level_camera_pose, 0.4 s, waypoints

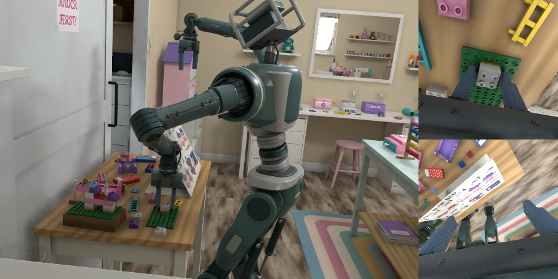R -88 140 1914, 0 100 0, 47 0 88, 110. L -115 607 1398, 0 99 -10, 100 0 -5, 41. Base. Camera 638, 2 24 97, 100 -8 0
R478535728500600500547500588110 L471652600500599490600500495041 B500500500

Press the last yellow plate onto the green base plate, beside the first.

L471650600500599490600500495044
